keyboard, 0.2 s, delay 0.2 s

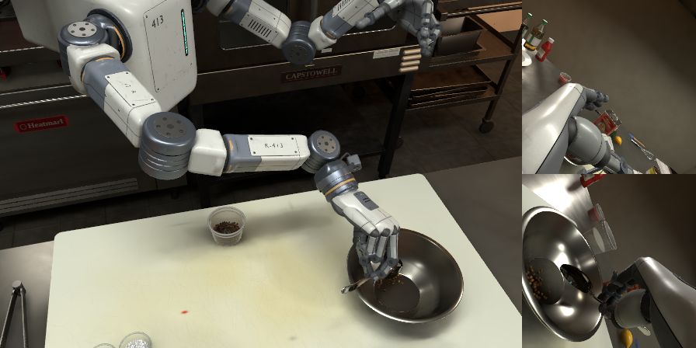R 197 680 486, 0 82 -58, 79 -35 -50, 0, tips 15 40 124, 23 52 125, 6 52 125, -11 43 56, -22 42 51. L 231 393 784, -58 13 -81, -80 11 59, 96, tips 15 12 123, 21 -106 124, 4 -106 125, -13 -107 122, -28 -104 102. Camera 785, 1 69 73, 100 -1 0

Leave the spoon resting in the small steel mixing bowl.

R> d7 f4 s4 i2 q2 j3 thumb -1 -1 0
